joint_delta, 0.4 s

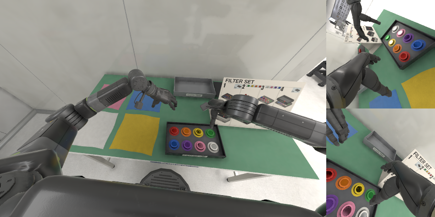R joints 65 58 -75 132 41 -82 72, 401 -196 171, 0 0 -100, 100 1 0, 96, tips 15 -13 123, 21 106 124, 4 106 126, -12 107 122, -28 104 103. L joints 56 34 -58 105 74 -69 -35, 440 43 162, 21 0 -98, -1 100 0, 96, tips 15 12 123, 21 -106 124, 4 -106 126, -13 -107 121, -28 -104 102. Torso joints 367. Base. Head 6 52. Camera 66 6 632, 61 7 -79, 10 -99 0

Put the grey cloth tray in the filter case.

R500503500504500500501500t500500500i499500500m500500500r500500500l500500500 L500500500504498499503500t500500500i500500500m500500500r500500500l500500500 B599531500 E501500
